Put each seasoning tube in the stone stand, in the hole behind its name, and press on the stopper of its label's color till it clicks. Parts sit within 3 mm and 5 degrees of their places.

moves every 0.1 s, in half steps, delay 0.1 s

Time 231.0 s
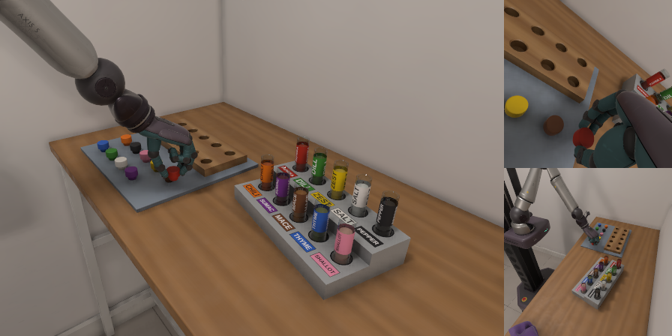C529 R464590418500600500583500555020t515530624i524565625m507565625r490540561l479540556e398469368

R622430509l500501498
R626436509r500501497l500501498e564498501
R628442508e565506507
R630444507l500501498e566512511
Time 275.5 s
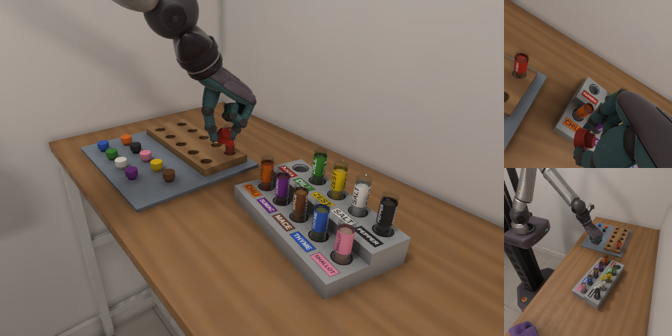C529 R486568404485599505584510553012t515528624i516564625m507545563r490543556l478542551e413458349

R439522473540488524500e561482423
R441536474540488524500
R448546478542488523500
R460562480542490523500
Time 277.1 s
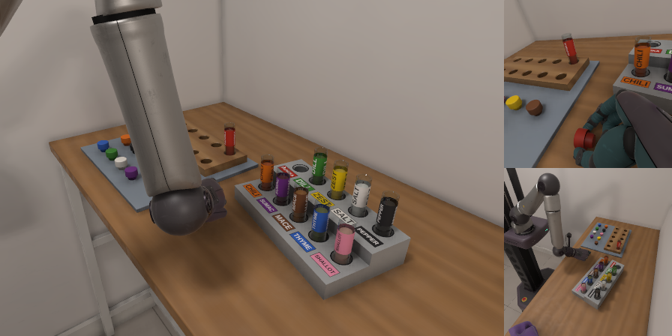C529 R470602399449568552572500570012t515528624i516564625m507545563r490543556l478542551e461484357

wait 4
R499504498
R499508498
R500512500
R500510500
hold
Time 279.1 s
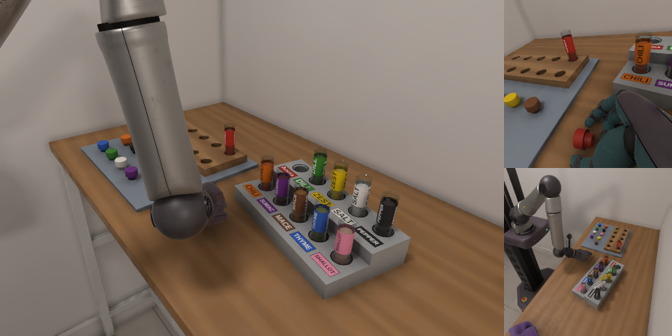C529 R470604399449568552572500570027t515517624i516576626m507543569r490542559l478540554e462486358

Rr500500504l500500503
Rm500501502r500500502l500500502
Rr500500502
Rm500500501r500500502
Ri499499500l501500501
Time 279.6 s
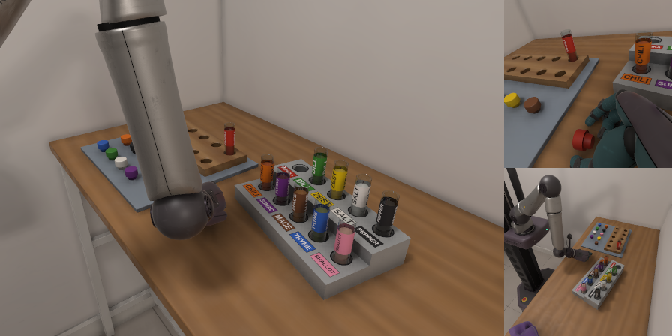C529 R470604399449568552572500570028t515517624i515576625m507543574r490541566l479539559e462486358

Rr500499501
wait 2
R497494499487500498500
R498490501475498495500
R497484504463498494500
R498484505458496493500e420444510
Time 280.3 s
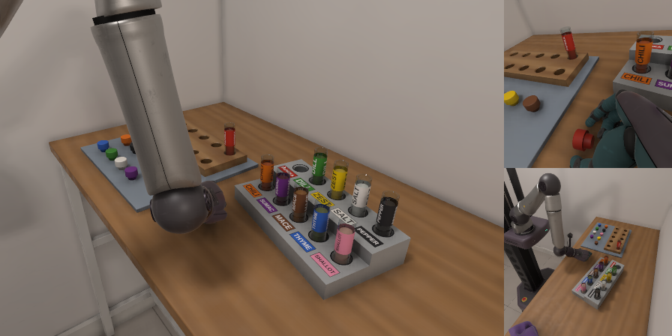C529 R470604399449573546571505570028t515517624i515576625m507543574r490540566l479539559e456481358

R498486505455494492500
R497486508454492490500
R499488507455492487500
R497488508454490486500
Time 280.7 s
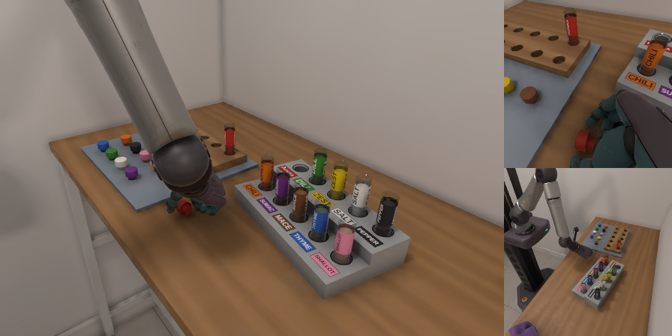C529 R469602400451584524569520569028t515517624i515576625m507543574r490540566l479539559e443473360

R499490507455488483500
R497490508456486480500
R497492508459484478500
R495494507460484476500
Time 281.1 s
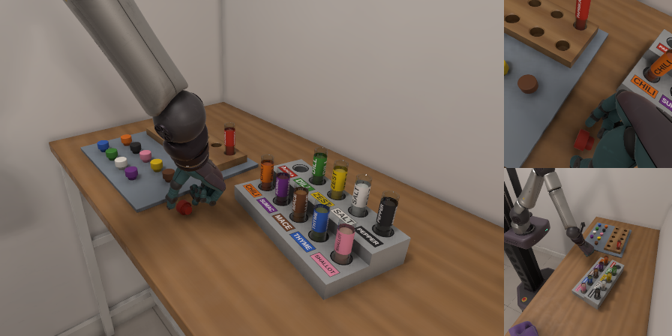C529 R469601400459591498567532567028t515517624i515576625m507543574r490540566l479539559e431470364

R494496505463484472500
R494498505466484468500
R493498504469482466500
R491500505473482465500e383540552
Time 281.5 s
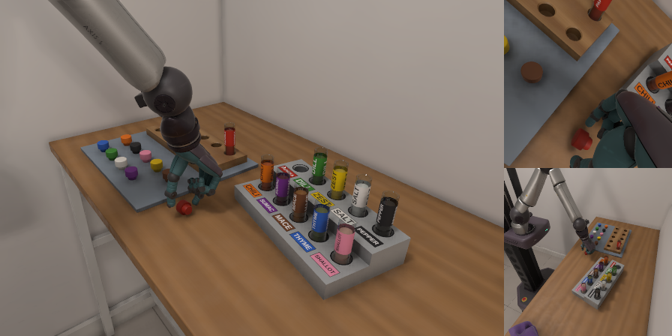C529 R469601401476594475566535566028t515517624i515576625m507543574r490540566l479539559e414473373

R490502503477484460500
R490504503480484456500
R489504501481486456500
R491506500485488454500
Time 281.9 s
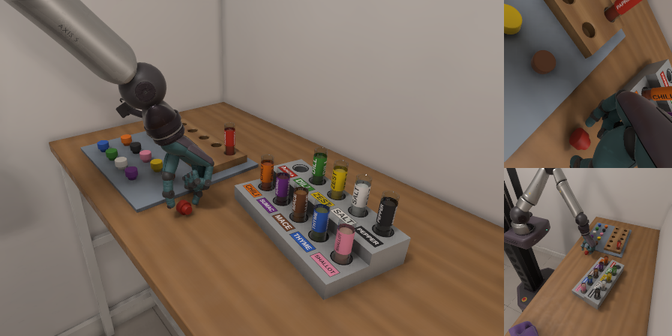C529 R469601401500592460567529568028t515517624i515576625m507543574r490540566l479539559e393482381

R491508500488490455500
R491508500489490454500
R490510498490492455500
R490510498492494455500
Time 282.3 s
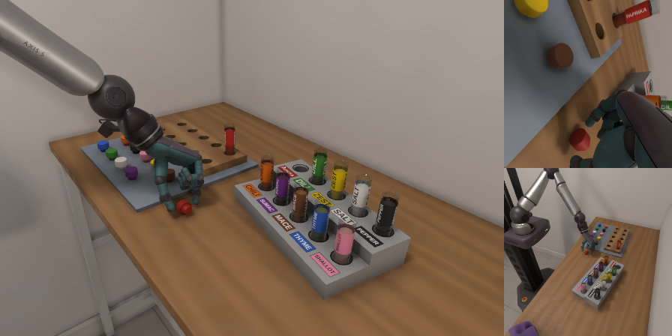C529 R468602401526585454569517570028t515517624i515576625m507543574r490540566l479539559e370498384

R493510499493496456500
R496510500495496460500
R497508499497498472500
R499504498
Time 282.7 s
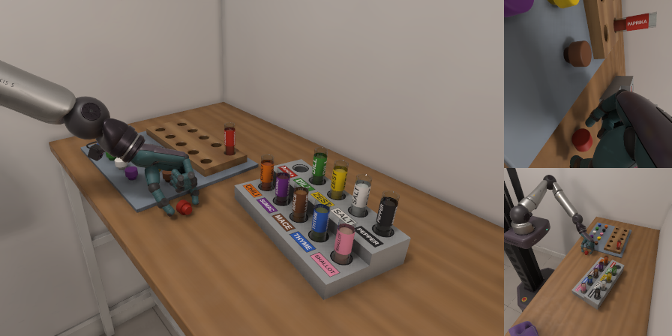C529 R468604401547574452570502572028t515517624i515576625m507543574r490540566l479539559e351523381

hold
hold
hold
Rt499505500i500494500
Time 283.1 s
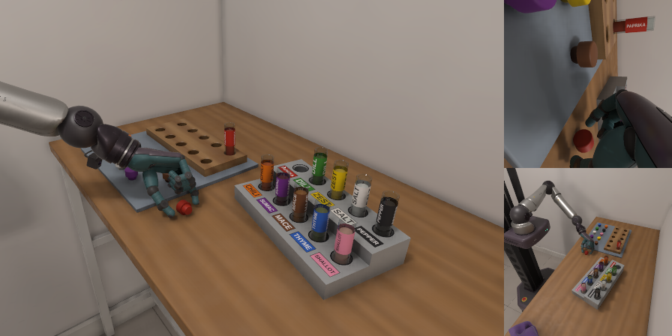C529 R468604401550572452570500572028t515517624i515576625m507543574r490540566l479539559e349526381

hold
Rt500505500i500494500
Rt500504500i500494500
Rt500504500i500494500
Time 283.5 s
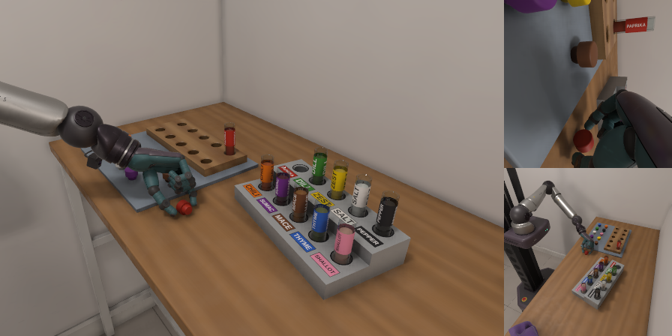C529 R468604401550572452570500572019t515522624i515569626m507543574r490540566l479539559e349526381

Rt500504500i500494500
Rt500504500i500494500
Rt500501500
Rt500506499i501493498
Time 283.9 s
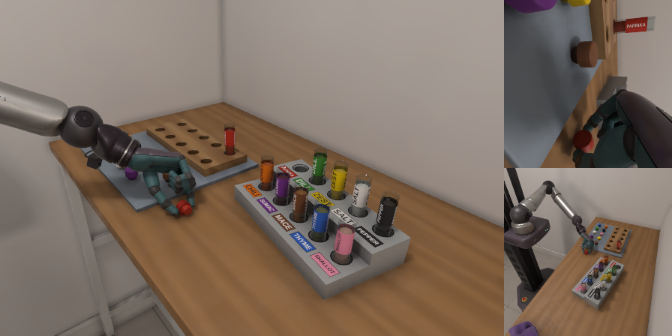C529 R468604401550572452570500572014t515525625i515564626m507543574r490540566l479539559e349526381

Rt501513497i502487496m500500497r500500497l500500498
Rt502518495i503483494
Rm500500497r500500497l501500497
Rt502519495i503483494m500500497r500500497
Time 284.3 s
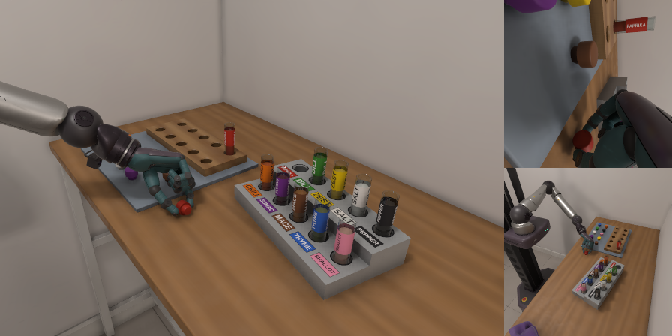C529 R468604401550572452570500572012t515526624i515563626m507544571r490540563l479539556e349526381

Ri503482494m500500497l501501498
Rm500500497r500500497l500500498
hold
Rm500500497r500501497l500500498
hold
R501498497501500502500m500500497r500501498l500501498
R501494497502500512500
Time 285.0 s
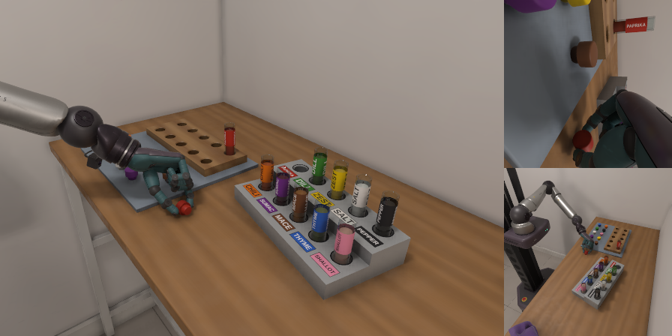C529 R468604401550572452570500572012t515526624i516562626m507544565r490541558l479540553e349526381

R505488497504502525500m500501498r500501498
R508484498505502536500
R510484497506504542500m500501499r499501499l500501499
R511484499507504544500
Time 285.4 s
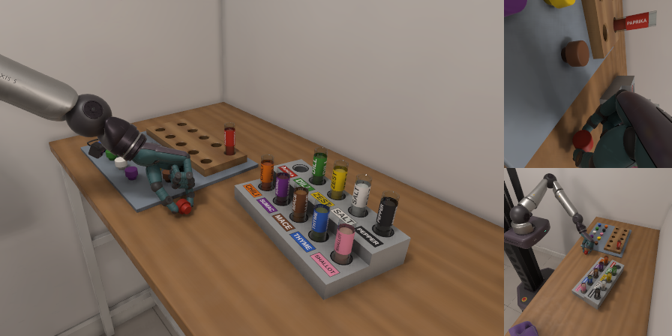C529 R468603401538579452570509571013t515526624i516562626m507545563r490542556l479541552e358512383

R511482499510506545500
R511484499512508545500e636392484
R510484497513510547500e632408476
R512486496515512546500e629424471
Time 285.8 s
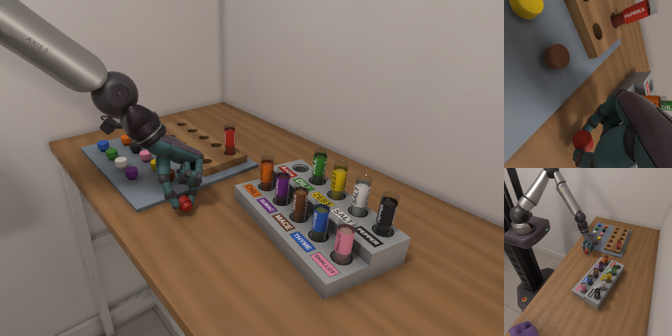C529 R469601401515589456568523569013t515526624i516562626m507545563r490542556l478542551e381489383

R512488496517514545500
R512490496519516542500
R511490494523516540500
R511492494527516535500
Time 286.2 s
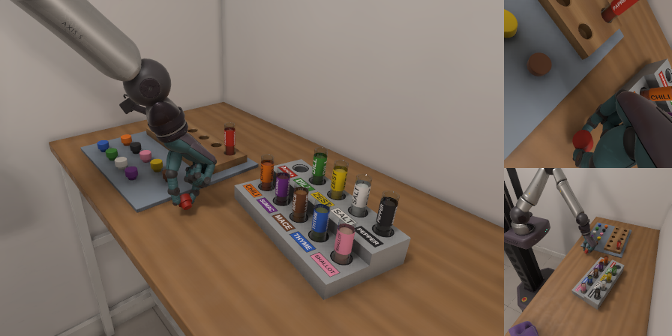C529 R470599401485593467566535567013t515526624i516562626m507545563r490542556l478542551e407476376

R510494493531518534500
R509496491534518530500
R507498492537518528500
R507500492540516524500e597484440
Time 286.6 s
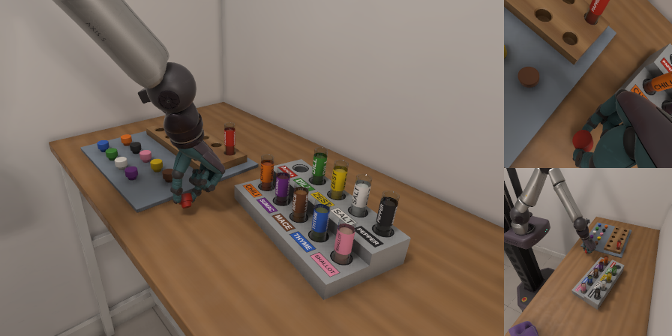C529 R470599401465593487566534566013t515526624i516562626m507545563r490542556l478542551e425470367

R506500490542516521500e593492445
R506502490543514518500e587502450
R505504488546512514500e583510459
R504508491547510512500
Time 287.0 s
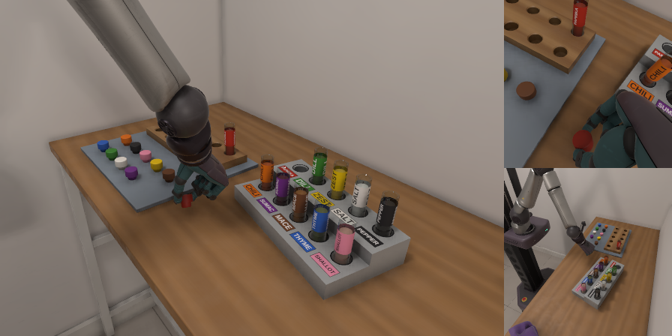C529 R471599401455588512568526568013t515526624i516562626m507545563r490542556l478542551e440470358

R504508491547510512500
R505508493546508510500
R504510491545506508500
R503512492544504506500t503519495i502483494r500501499
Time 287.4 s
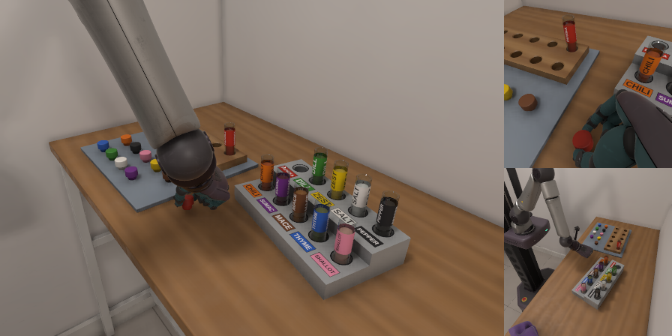C529 R471601401451579537571511570013t515526624i516562626m507545563r490542556l478542551e452475356

R503512492539504507500
R502508495527502504500
R500504496514502502500
R499500498
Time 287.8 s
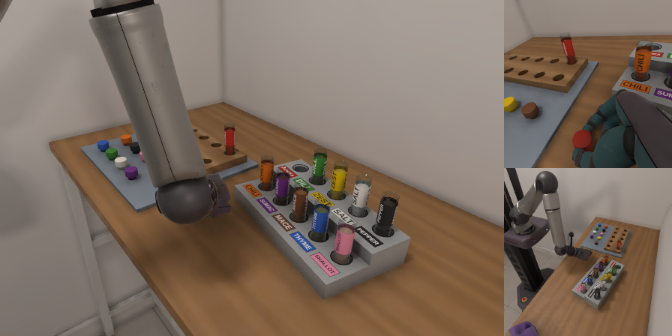C529 R472602401450570551571501570013t516526624i515563626m507545563r490543556l478542551e461483355

hold
hold
R499502498
R499506498
R499506498
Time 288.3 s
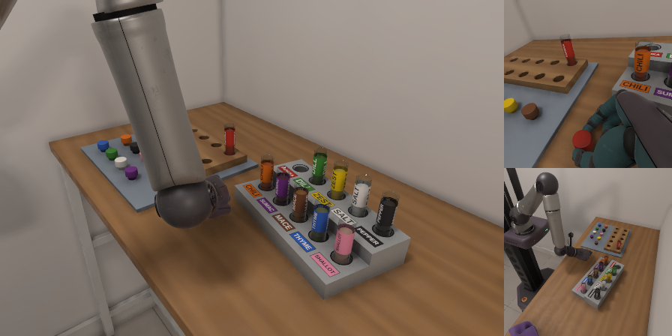C529 R472602401450570551572500570013t516526624i515563626m507545563r490543556l478542551e461483355

R499506498
hold
R499502498
hold
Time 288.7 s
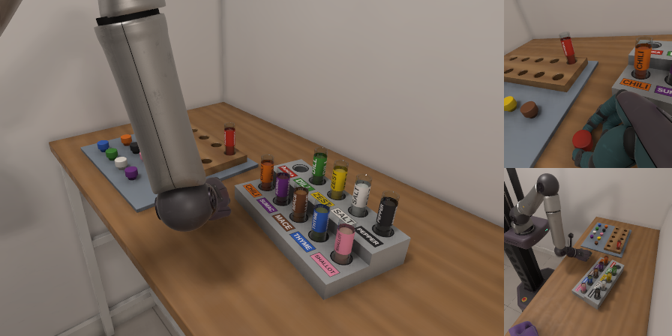C529 R472603401450570551572500570013t516526624i515562626m507545563r490543556l478542551e462484356

hold
Rt500509498i501491498
Rt499500500i500500501
Rt500498500i500502500
Rt500496500i500504499
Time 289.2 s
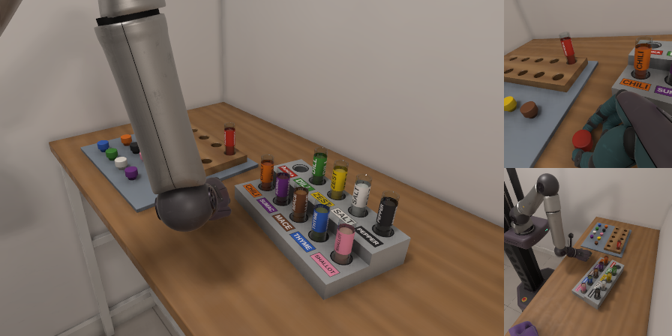C529 R472603401450570551572500570015t516524625i515564626m507545563r490543556l478542551e462484356

R499500498t500490500i500512499m500500502r500499502l500499501
Rt500490499i500513499m500500504r500498506l501497503
Rt499496500i500509500m499500506r500499504l501498505
Ri500502500m499500506r500499503
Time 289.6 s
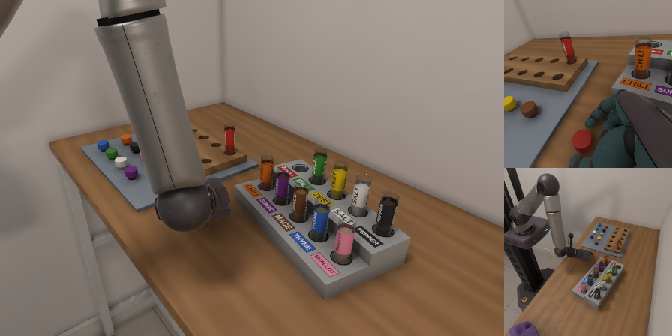C529 R472603401450570551572500570031t516515624i515577625m507545567r490541560l479539554e462484356

Rm499500505r500499505l500500502
Rm500499505l500500502
Rr500500504
Rl501500502
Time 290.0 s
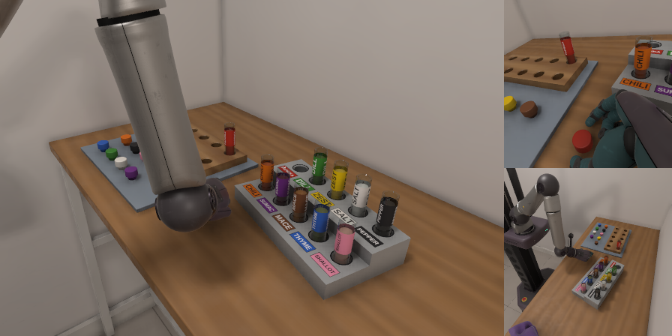C529 R472603401450570551572500570028t515517625i515576625m506544574r490540565l478539557e462484356

hold
Rr500500501l500500502
R499494498
R499472498l500500501
R500440500
R501404506493502495500
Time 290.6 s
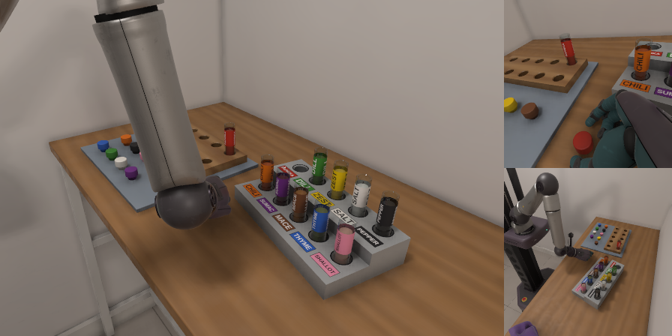C529 R472600401450570551572500570028t515517625i515576625m506544574r490540566l478539559e460481354

R504380516485504488500
R509374538476506479500
R513382561469508475500
R520406582466510473500
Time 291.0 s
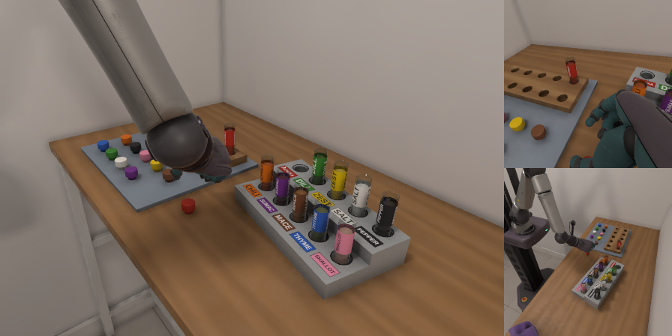C529 R473581406458580544574502568028t515517625i515576625m506544574r490540566l478539559e439463346

R524428594465510471500
R526454597466510470500
R526468597469510471500
R528482598470510473500
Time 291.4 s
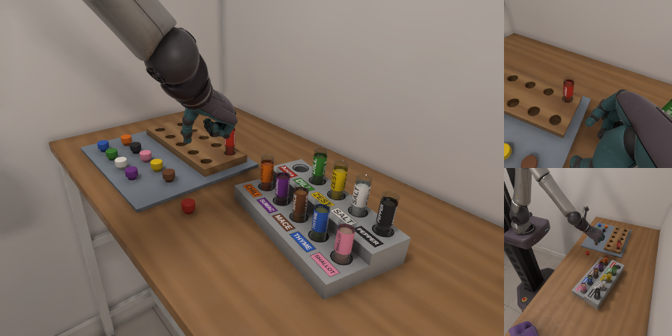C529 R477572419472591529577503564028t515517625i515576625m506544574r490540566l478539559e429460345

R528488601470510473500e412542618
R529496607470510473500e397568639
R531498617469510471500
R531498617470510473500
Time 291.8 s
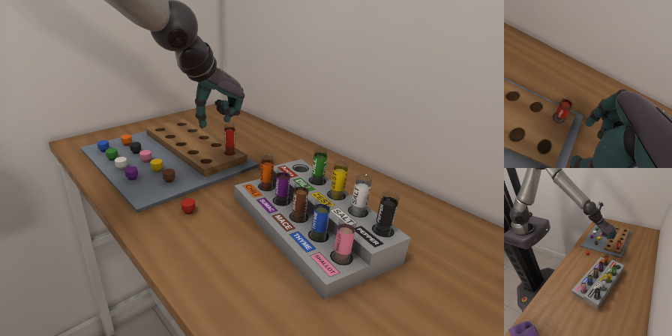C529 R484571439489599512581502558028t515517625i515576625m506544574r490540566l478539559e412470369

R527498608476508479500
R518498578484506486500
R511500542
hold
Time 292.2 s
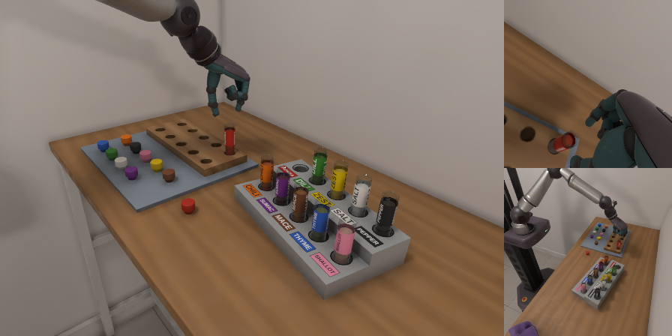C529 R488571454499600500583501555028t515517625i515576625m506544574r490540566l478539559e403485385

hold
R501498497
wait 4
R503498496
hold
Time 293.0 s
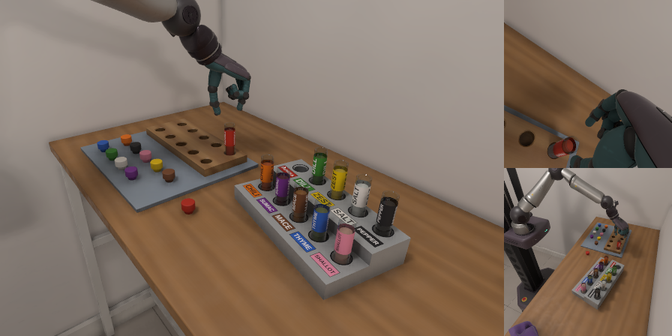C529 R489571454499600500583501555028t515517625i515576625m506544574r490540566l478539559e404486385

hold
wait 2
Rt500498500i500504501m500500503
Rt500490501i502513501m499504520
Rt500479501i505521501m498522541
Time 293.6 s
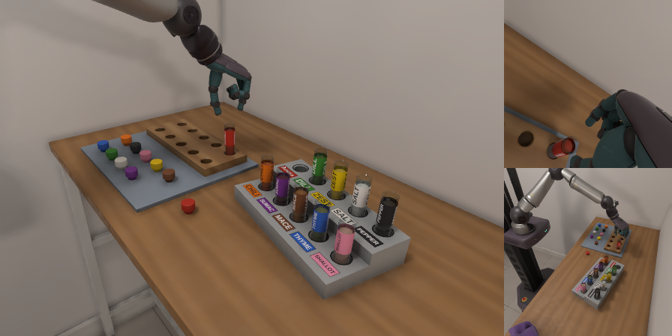C529 R489571454499600500583501555029t515517625i515577626m506544575r490540566l478539559e404486385

Rt500475498i507520499m500547545
Rt500481497i507516497m501550529
Rm502542510
Ri502507498m501522501
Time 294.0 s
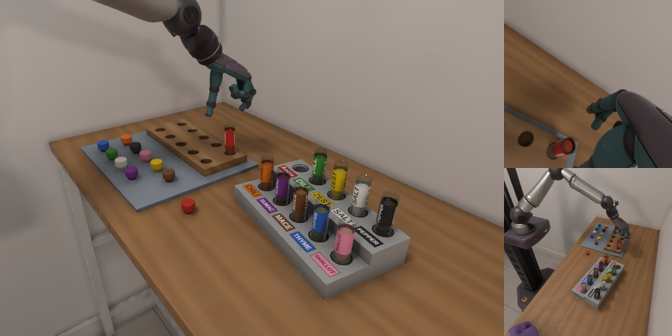C529 R489571454499600500583501555091t515490624i523600626m506591625r490540566l478539559e404486385

hold
Rt500504502i500498500m500495500
R500504496t500512502i500488501m500489500
R501510497t500512501i500487500m500489499
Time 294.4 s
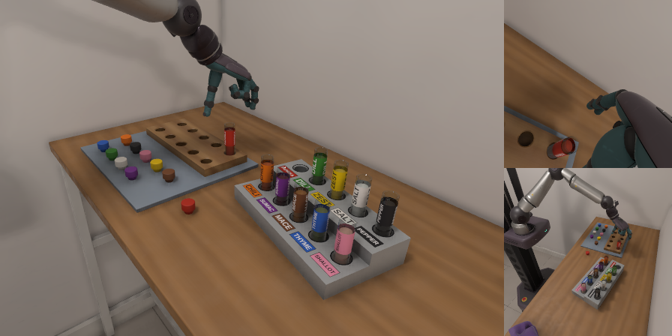C529 R489571454499600500583501555096t515488623i524604625m506605626r490540566l478539559e404486385

R501516497t500512501i500490500m500489500
R499518498t500507500i500490500m500488500
R498518496i500488500m500488500
R498516496t500502498i500489500m500488500
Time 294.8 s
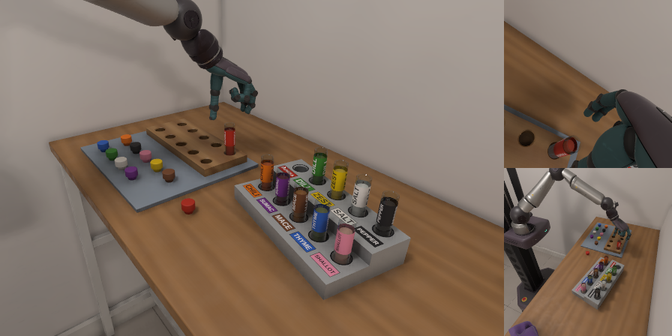C529 R489574454499600500583501555067t515504626i524586626m506587625r490540566l478539559e404487386

R500512496t500508499i500496500m500495500
Rt500510500i500496500m500495500
Rt500511500i500498500
Rt500502500i500496499m500496499r500500499
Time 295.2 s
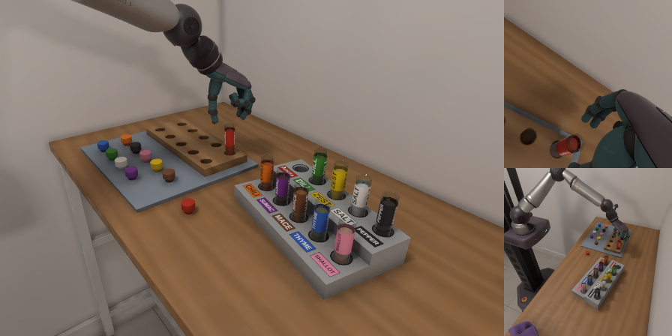C529 R489576454499600500584501555051t515512624i524578626m506578625r490540566l478539559e405487386

Rt500502500i500499500m500499500r500500499
Rt500503500i500498500m500498500
Rt500511499i500496500m500496500r500500498l501500498
Rt500502500i500499500m500499500r500500501l501500500
